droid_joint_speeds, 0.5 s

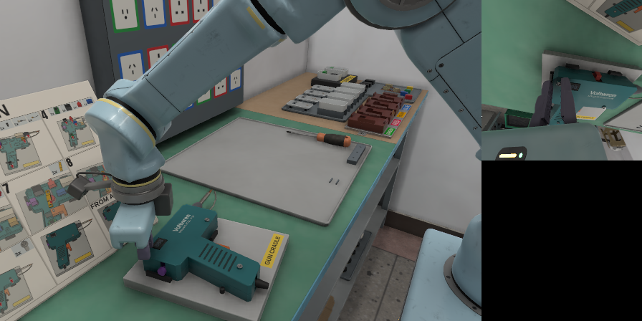R joints -49 43 -27 93 8 59 142, 532 293 66, 0 0 -100, 58 -81 0, 14. Torso joints 411. Base. Camera 199 555 414, 48 -75 -46, -84 -55 1

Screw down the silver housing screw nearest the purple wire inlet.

[0.15, -0.04, 0.22, -0.02, -0.18, -0.03, -0.63, 0.80, 0.000, 0.000, 0.000, 0.000]
